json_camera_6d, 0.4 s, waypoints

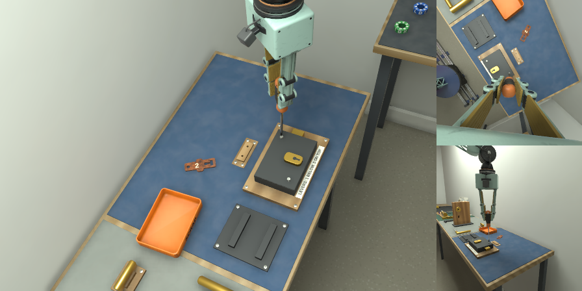R 137 -119 1005, 12 57 81, -41 -72 56, 32. Camera 990, -13 -56 -82
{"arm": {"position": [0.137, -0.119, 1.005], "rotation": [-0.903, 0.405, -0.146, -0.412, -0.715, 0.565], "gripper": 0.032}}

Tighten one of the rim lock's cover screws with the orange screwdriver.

{"arm": {"position": [0.137, -0.119, 1.004], "rotation": [-0.432, 0.768, -0.472, -0.893, -0.290, 0.346], "gripper": 0.000}}
